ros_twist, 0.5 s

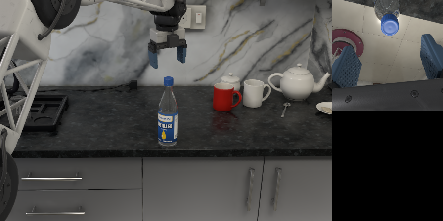R 929 -398 298, 6 -3 -100, 41 -91 5, 85. Camera -432 -342 723, 92 -4 -40, -3 -100 1

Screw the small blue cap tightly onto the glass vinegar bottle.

twist: {linear: {x: -0.118, y: 0.051, z: 0.106}, angular: {x: -0.20, y: -0.47, z: 0.00}}
gripper: {position: 0.085}
